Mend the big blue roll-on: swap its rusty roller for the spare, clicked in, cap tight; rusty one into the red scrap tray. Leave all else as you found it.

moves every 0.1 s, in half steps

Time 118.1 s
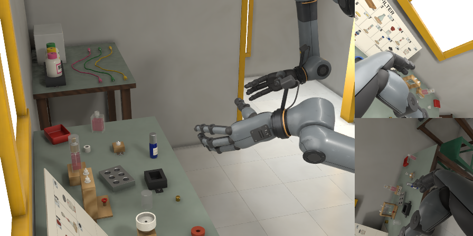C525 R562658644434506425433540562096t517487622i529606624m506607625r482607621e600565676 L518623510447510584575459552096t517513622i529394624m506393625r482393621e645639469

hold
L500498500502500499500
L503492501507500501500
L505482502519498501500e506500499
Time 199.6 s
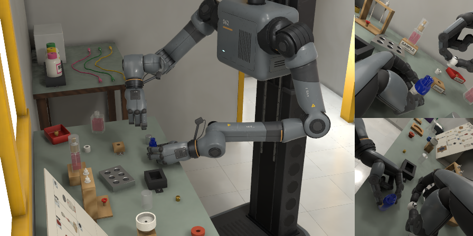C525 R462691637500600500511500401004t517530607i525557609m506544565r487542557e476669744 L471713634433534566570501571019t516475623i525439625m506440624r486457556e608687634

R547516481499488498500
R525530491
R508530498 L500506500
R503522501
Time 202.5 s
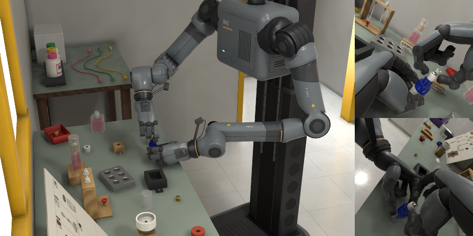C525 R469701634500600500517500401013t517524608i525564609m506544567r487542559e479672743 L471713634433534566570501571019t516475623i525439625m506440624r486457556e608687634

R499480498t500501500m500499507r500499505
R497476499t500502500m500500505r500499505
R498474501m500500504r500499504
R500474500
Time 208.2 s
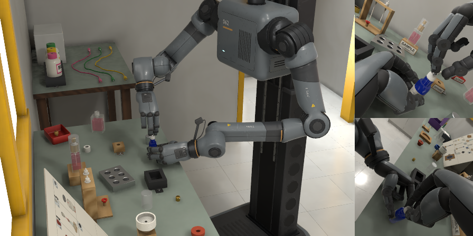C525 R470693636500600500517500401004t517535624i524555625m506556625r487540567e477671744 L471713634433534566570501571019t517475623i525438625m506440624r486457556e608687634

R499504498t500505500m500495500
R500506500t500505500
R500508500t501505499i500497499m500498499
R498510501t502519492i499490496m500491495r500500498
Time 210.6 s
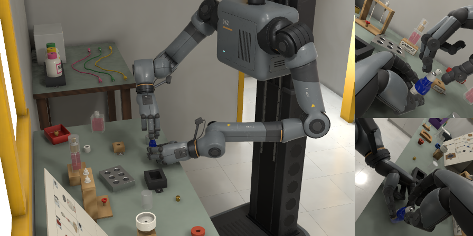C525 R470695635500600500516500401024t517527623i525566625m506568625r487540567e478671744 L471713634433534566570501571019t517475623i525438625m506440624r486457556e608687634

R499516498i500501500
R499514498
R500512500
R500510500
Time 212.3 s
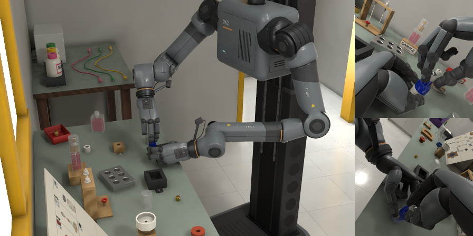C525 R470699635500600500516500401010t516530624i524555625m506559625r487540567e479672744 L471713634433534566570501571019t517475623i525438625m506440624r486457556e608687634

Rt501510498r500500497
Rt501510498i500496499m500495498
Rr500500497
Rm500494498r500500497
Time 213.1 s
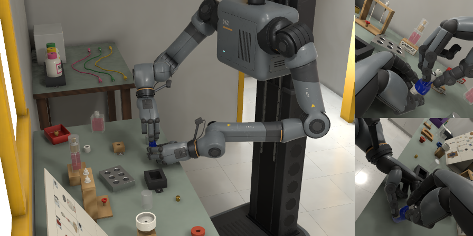C525 R470699635500600500516500401008t517533624i524555624m506558625r487540560e479672744 L471713634433534566570501571019t517475623i525438625m506440624r486457556e608687634

hold
Rt501511497i500495499m500493497
Rt501512496m500492496r500501499
R500498500t501509497i500496498m500494497
R500500500t500503499i500499499m500498499
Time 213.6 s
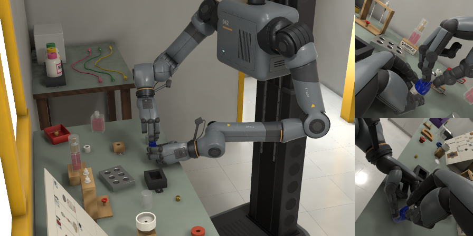C525 R470699635500600500516500401007t517533623i524555624m506558625r487542557e479672744 L471713634433534566570501571019t517475623i525438625m506440624r486457556e608687634

R500502500t500499500i500501500m500501500r500499501
R500502500t500499500i500502500m500502500
Rt500498500i500502500m500502500
Rt500498500i500503500m500503500
R500498500t500495500i501508500m500507500r500500501
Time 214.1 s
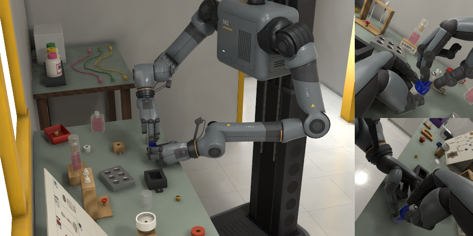C525 R470699635500600500516500401014t517530624i525559624m506562625r487541558e479672744 L471713634433534566570501571019t517475623i525438625m506440624r486457556e608687634

R500484500t500490500i501513500m500511499r500499505
R497468504t500486500i502517500m500514499r500499506
R494458519t500483500i502518501m500516500r500500506
R490458540t500489500
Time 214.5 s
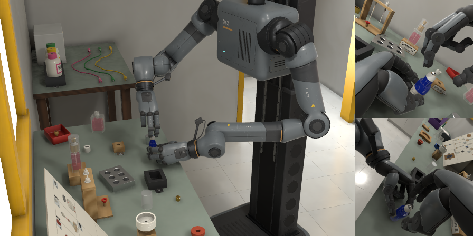C525 R470693637500600500516500401045t517516624i526577625m506577625r487540564e477671745 L471713634433534566570501571019t517475623i525438625m506440624r486457556e608687634

R485474560m500506500r500500502
R483492573
R483502578r500500501
R483510573
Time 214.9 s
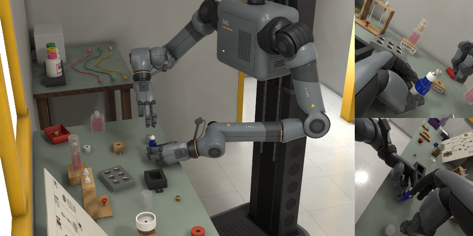C525 R466690654500600499516500401056t516510624i527582625m506583625r487540566e479669758 L471713634433534566570501571019t517475623i525438625m506440624r486457556e608687634

R487534555
R492558532
R498558513
R499544503
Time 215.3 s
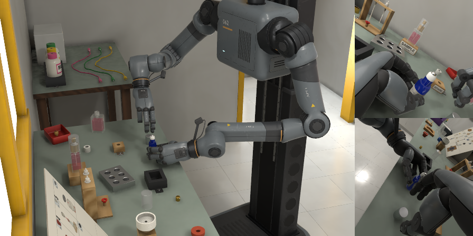C525 R464700660500600500516500401056t516510624i527582625m506583625r487540566e484670767 L471713634433534566570501571019t517475623i525438625m506440624r486457556e608687634

R502524499
hold
hold
hold
R497506499500498500500t500505500i500496499m500495500
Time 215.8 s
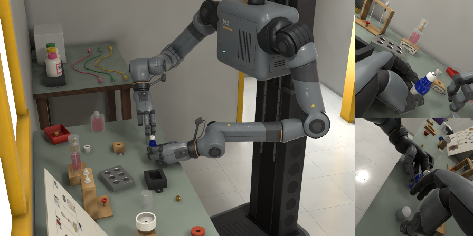C525 R464703660500600500516500401056t516510624i527582625m506583625r487540567e485670767 L471713634433534566570501571019t517475623i525438625m506440624r486457556e608687634

R496516500
R497526499t500505500i500495500m500495500
R500532500t500504500i500495500m500495500
R500530500t500504500m500495500
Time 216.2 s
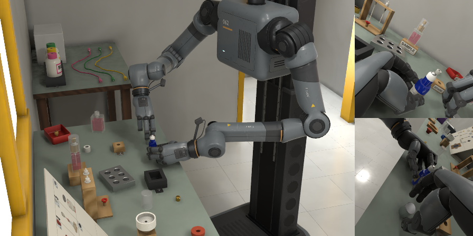C525 R464709660500600500517500401043t516516624i526576625m506576625r487540567e486671767 L471713634433534566570501571019t517475623i525438625m506440624r486457556e608687634

R500524500t500504500i500495500m500495500
R500518500t500504500i500496500m500495500
R500510500t500504500i500496500m500495500
Rt500504500i500495500m500495500
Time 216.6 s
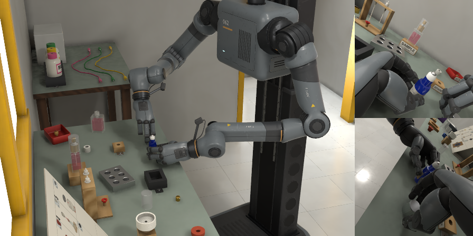C525 R464712660500600500517500401033t517521624i526571624m506569625r487540567e487672767 L471713634433534566570501571019t517475623i525438625m506440624r486457556e608687634

Rt500504500m500495500
Rt500505500i500496500m500495500
Rt500505500i500495500m500495500
Rt500505500m500495500
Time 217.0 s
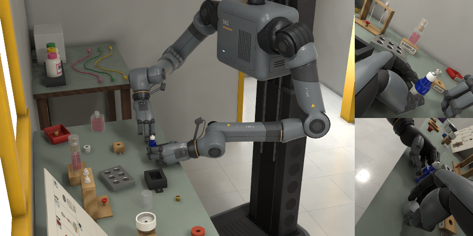C525 R464712660500600500517500401023t517526624i525566625m506564625r487540567e487672767 L471713634433534566570501571019t517475623i525438625m506440624r486457556e608687634

Rt500505500i500495500m500495500
Rt500501500i500495500m500499500
Rt500504499i500499500m500498499 Lt505455478m500519491
Rt501513496i500496498m500494497r500500498
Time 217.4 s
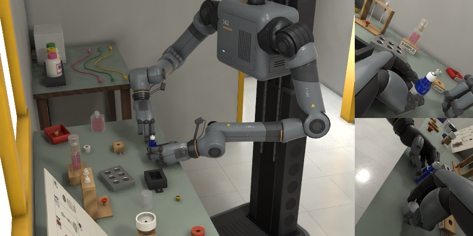C525 R464712660500600500517500401019t516527624i525563625m506562625r487540566e487672767 L471713634433534566570501571019t516475623i525438625m506439624r486457556e608687634

Rt502517495i500494498m500492497r500500497
R500498500r500500497
R499482498i499492498m500492497r500500497e500502496
R499462498500496500500r500500497
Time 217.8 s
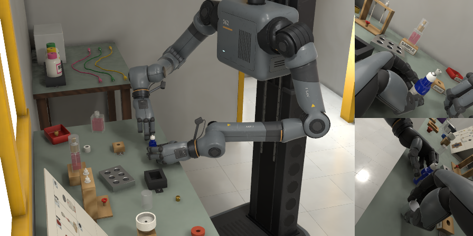C525 R464710660500600500517500401017t517529623i525563625m506561625r487540563e487672767 L471713634433534566570501571019t516475623i525438625m506439624r486457556e608687634

R499440498502478499500r500500497
R497422499502458499500
R497414499499444498500t501515496m500491496r500500497
R498416496501434497500t502517495i499491497m500490496
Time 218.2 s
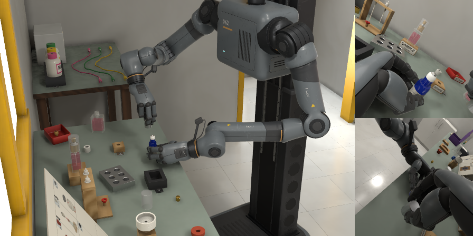C525 R464695660500600500543500410016t517529623i525563625m506561625r487540560e477665764 L471713634433534566570501571019t516475623i525438625m506439624r486457556e608687634

R501434486501426497500t502519494i499490496m500489495r500501498
R505456472501420497500t502520493 L499504498
R508478459501420497500r500501499
R508490452501420497500r500501499
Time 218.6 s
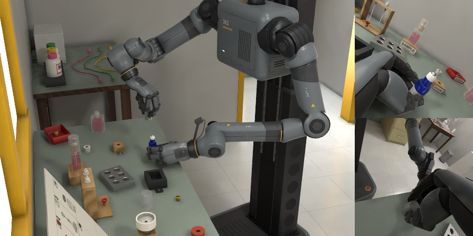C525 R465684653500600500589500455016t517530623i525562624m506561625r487541557e466657747 L471713634433534566570501571019t516475623i525438625m506439624r486457556e607687634

R512498450501420497500e473458396
R512498450499420498500e467428402
R510498451499422498500e470408403
R508500452500424500500e484408399
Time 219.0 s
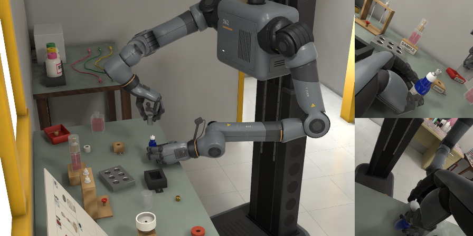C525 R468684644501600500600499507016t517530623i525562624m506561625r487542557e460643724 L471713634433534566570501571019t516475623i525438625m506439624r486457556e607687634

R508510457500432500500e501424406
R508518464499442498500e512440418
R505526479499466498500e512464450
R501530493e506490478 Lt507455478m500519490
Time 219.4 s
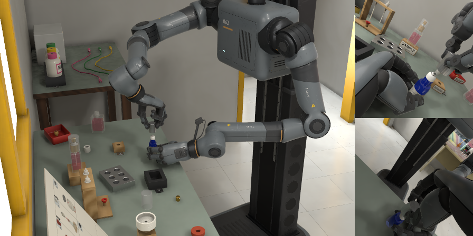C525 R470689636501600501588499547016t517530623i525562624m506561625r487542557e461630707 L471713634433534566570501571019t516475623i525438625m506439624r486457556e607687634

R499528498e503502494
R499522498e504510498
R499520498e503510501
R500522500
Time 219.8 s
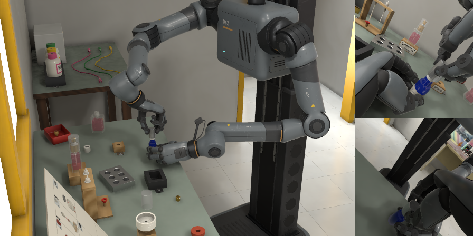C525 R470694636500600500588500547016t516529623i525562624m506561624r487542557e462631706 L471713634433534566570501571019t516475623i525439625m506439624r486457556e607687634

R500522500
R501520502
hold
R499504503
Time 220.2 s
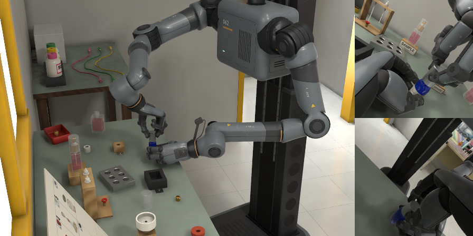C525 R470696636500600500589500547016t516529623i525562624m506561624r487542557e462633706 L471713634433534566570501571019t516475623i525439625m506439624r486457556e607687634

hold
hold
R501504502501518502500
R501504502501538502500
R501504502500558500500
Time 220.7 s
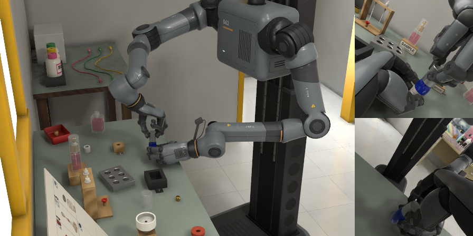C525 R470696636500600500594500534016t516529623i525562624m506561624r487542557e461633709 L471713634433534566570501571019t516475623i525439625m506439624r486457556e607687634

R501506502500576500500e477508567
R501506502500588500500
R501506502500594500500
R501506502501596502500e483504591
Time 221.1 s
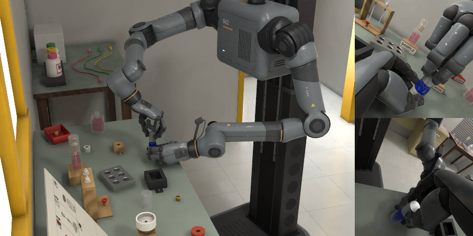C525 R470696635500600500596500473016t516529623i525562624m506561624r487542557e457635725 L471713634433534566570501571019t516475623i525439625m506439624r486457556e607686634

R500508500501598502500t504521494i499491498r500501500
R500508500498596501500e492488582
R499508503499596503500
R499508503498592501500e507516560
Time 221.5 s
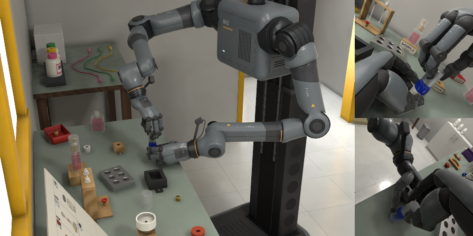C525 R470696635499600501554501416016t517529623i525562624m506561624r486543557e455632741 L471713634433534566570501571019t516475623i525439625m506439624r486457556e607687634

R501508502498590501500e519550551
R499508503498594501500e525564537
R499506503498596501500e528568519
R500506500498598501500
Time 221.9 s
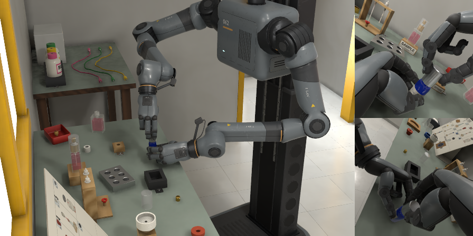C525 R470696635500600500489500401016t517529623i525562625m506561624r486543557e459644749 L471713634433534566570501571019t516475623i525439625m506439624r486457556e607687634

R500506500499600503500
R499504503499600503500
R499504503499598503500e530554443
R498504501501598502500e524538428
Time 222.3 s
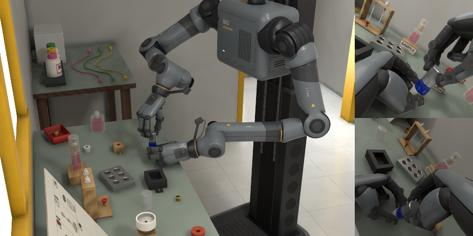C525 R470697635500600500432500426016t517529623i525562625m506561624r486543557e466658741 L471713634433534566570501571019t516475623i525439625m506439624r486457556e607687634

R498504501501598502500e528532418
R501502502501570502500
R501502502501530502500
hold
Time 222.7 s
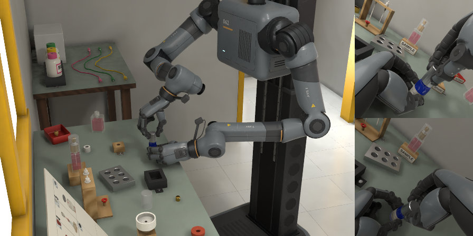C525 R470697635500600500403500476016t517529623i525562625m506561624r486543557e470662729 L471713634433534566570501571019t516475623i525439625m506440624r486457556e607687634

R499502503500502500500
hold
Rt502518495m500491496
Rt501508498i500496498m500496498
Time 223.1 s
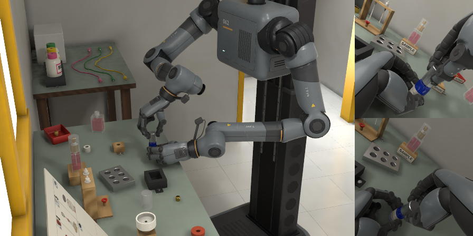C525 R470697635500600500403500476016t517529623i525563625m506561624r486543557e470663729 L471713634433534566570501571019t516475623i525439625m506440624r486457556e608687634

R499502503502498499500t500499500i500501500m500501500
Ri500501500
R498502501500496500500t500498500i500501500m500501500
R500502500500484500500t500498500i500501500m500502500
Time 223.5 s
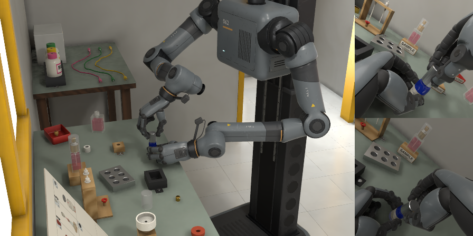C525 R470697636500600500403500474020t517527624i525565625m506563625r486543557e470662730 L471713634433534566570501571019t516475623i525439625m506440624r486457556e608687634

R500502500499466498500t500496500i500503500m500504500
R498502501501438497500t500494500i501507500m500508500r500498504e472470554
R497502499501412497500t500496500m500507500r500499505 Lt508455478
R497500499499398498500i500503500r500499505e465442574
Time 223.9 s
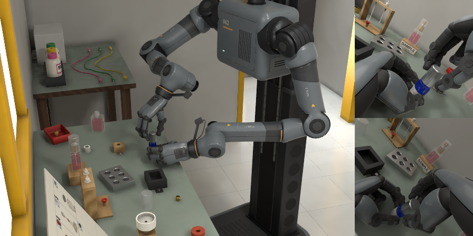C525 R470698636500600501424501436032t517522624i526571625m506570625r487541560e465657740 L471713634433534566570501571019t517475623i525439625m506440624r486457556e607687634

R500500500499394498500r500499505
R500500500501394497500r500499505
R500500500500394496500
R499498498500400496500
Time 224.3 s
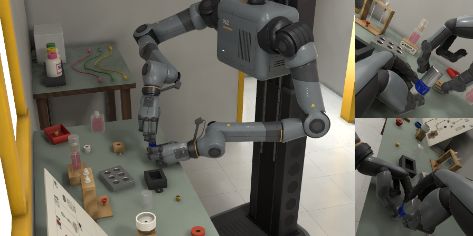C525 R470698636500600501492501400033t517522623i526572625m506571625r487540566e458642749 L471713634433534566570501571019t517475623i525439625m506440624r486457556e607687634

R497498499500408496500
R497498499500414496500 L500502500
R499496498498412496500
R501496497498410496500
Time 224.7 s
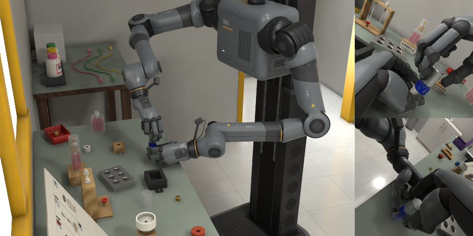C525 R470698636499600501549501413033t517522623i526572625m506571625r487541566e455632742 L471713634433534566570501571019t517475623i525439625m506440624r486457556e607687634

R502496499501404497500
R502496499503398496500
R502496499503394496500
R502496499501394497500
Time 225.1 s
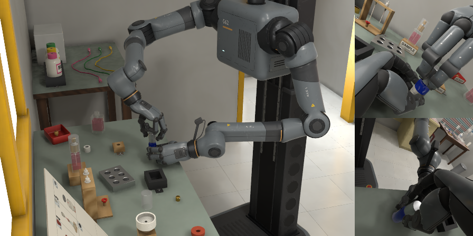C525 R470698636500600500597500477033t517522623i526572625m506571625r487541566e456634724 L471713634433534566570501571019t517475623i525439625m506440624r486457556e607687634

R500496500501394497500e527490399
R500498500501398497500
R499498498502430499500
R500498500503470501500
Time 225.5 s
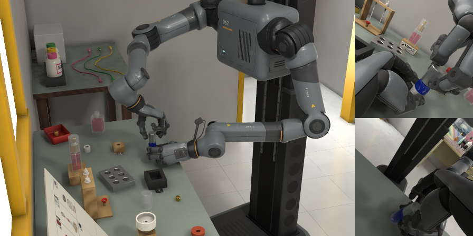C525 R470698636501600499590500544033t517522623i526572625m506571625r487541566e462633707 L471713634433534566570501571019t517475623i525438625m506440624r486457556e608687634

hold
hold
Rt500502500i500498500m500498500
Rt500505500i499495500m500495500
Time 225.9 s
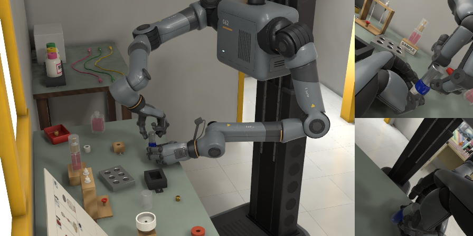C525 R470697636500600500588500547033t517522623i526571625m506571625r487541566e462633706 L471713634433534566570501571019t517475623i525439625m506440624r486457556e608687634

Ri499494500m500495500
Rt499504500i499494500m500495500
Rt499499500i499494500m500495500
Ri499494500m500495500
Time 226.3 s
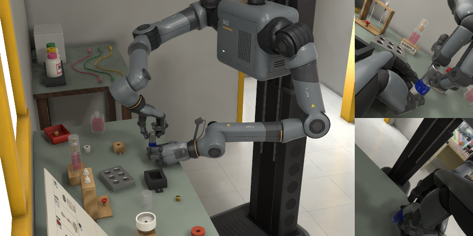C525 R470697636500600500588500547022t517525624i525564625m506564625r487541566e462633706 L471713634433534566570501571019t517475623i525439625m506440624r486457556e608687634

Rt500499500i499494500m500495500
Ri499494500m500494500
Ri499494500m500500499 Lt506455478
Ri499493499m500501499
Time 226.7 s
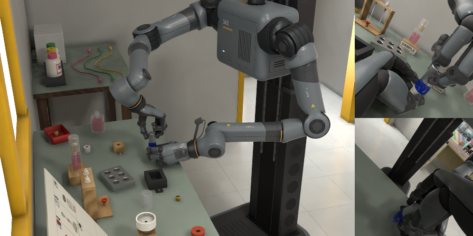C525 R470697636500600500588500547019t517524624i524557625m506560625r487541566e462633706 L471713634433534566570501571019t517475623i525438625m506440624r486457556e607687634

R499500498500504500500t501510498i500496498m500495498
R499500498500518500500t501517496i500494497m500491497r500500497
R502502499500536500500t501517496i499493497m500491497
R502502499500556500500r500500497e482502546
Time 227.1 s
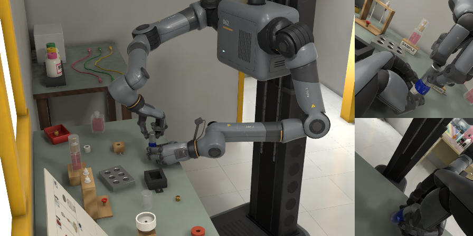C525 R470697636500600500594500534016t517526623i524556625m506560625r487541564e461633709 L471713634433534566570501571019t517475623i525438625m506440624r486457556e607687634

R504502498499574503500r500500497
R504502498499586503500t502516496i499492497r500500497
R504504495498594501500t502518495i499491496m500490496r500500497e479504587
R502504495498596501500t502520494i499490496m500489495r500500497
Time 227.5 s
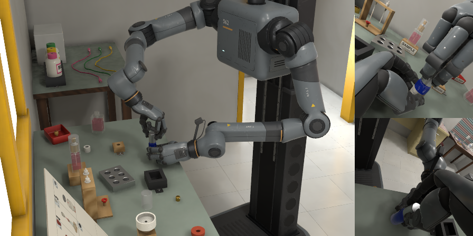C525 R471697635499600500598501480015t517526623i524556625m506560625r487541561e456634725 L471713634433534566570501571019t517475623i525438625m506440624r486457556e607686634

R502504495500594500500t502521494
R502504495500592500500r500501498e492486568
R499504494499590503500r500501498
R497504495499588503500e503508551
